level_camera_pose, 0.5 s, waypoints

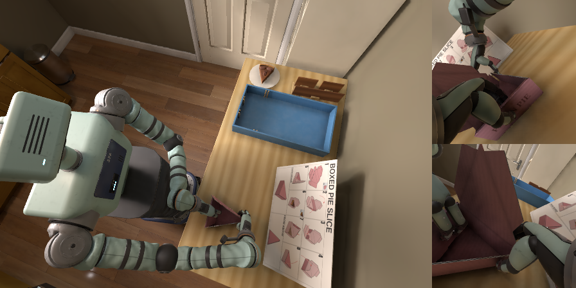R 34 931 -10, -32 94 10, 49 7 87, 27, tips 2 21 103, 19 61 106, 4 60 106. L -82 936 18, 9 100 -3, -96 10 27, 21, tips 13 -24 103, 18 -56 104, 3 -59 104. Base. Camera 971, -6 94 34, 100 6 0
R509733248468594510549507587027t500500500i500500500m500500500 L479734255509600497404510527021t500500500i500500500m500500500 B500500500

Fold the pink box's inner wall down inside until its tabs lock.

R509733248468594510549507587025t502501500i500499500 L479736254508600497404508526022t500501501i500499501m500501500
